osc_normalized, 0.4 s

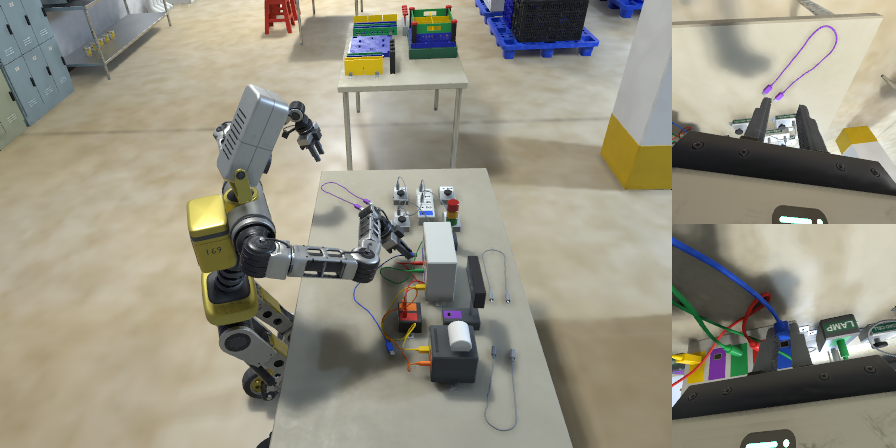R 563 -22 46, 59 -22 -78, 34 94 0, 16. L 373 438 238, 33 0 -94, 54 82 19, 34. Base. Camera 31 -1271 1208, 18 78 -60, 96 -27 -7

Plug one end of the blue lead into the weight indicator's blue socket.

[0.032, -0.043, 0.012, 0.000, 0.000, 0.000, 1.00, 0.000, 0.000, 0.000, 0.000, 0.000, 0.000, 0.39, 0.000, 0.000, 0.000]
